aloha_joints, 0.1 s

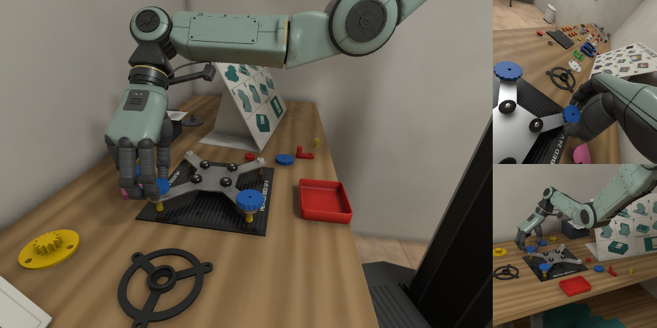R joints 15 38 54 37 -90 -88, 699 -36 64, 1 0 -100, 29 96 0, 39, tips 20 27 148, 31 85 150, 8 85 149, -13 51 67. Torso joints 664. Camera 611 375 317, -16 -86 -48, -99 17 2
[0.260, 0.663, 0.935, 0.649, -1.570, -1.532, 0.34, 0.020, 0.027, 0.148, 0.031, 0.085, 0.150, 0.008, 0.085, 0.149, -0.013, 0.051, 0.067, 0.664]

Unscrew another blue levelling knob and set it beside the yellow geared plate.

[0.258, 0.681, 0.908, 0.644, -1.582, -1.552, 0.21, 0.020, 0.045, 0.144, 0.030, 0.077, 0.147, 0.008, 0.075, 0.146, -0.013, 0.051, 0.067, 0.664]
